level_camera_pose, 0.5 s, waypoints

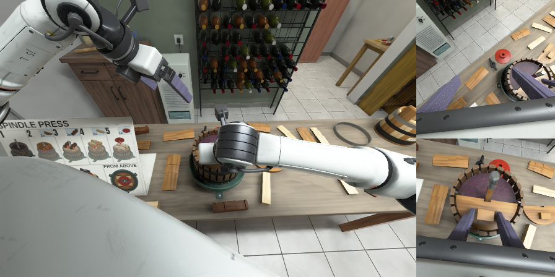R 40 417 266, -2 88 47, 100 0 5, 54. L -117 250 401, 28 84 47, 86 0 -50, 128. Base. Camera 565, 0 76 64, 100 0 0
R510604317498588547600500505054 L471563350528584547586500450128 B500500500

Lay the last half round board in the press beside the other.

R512595314499588547600500501054
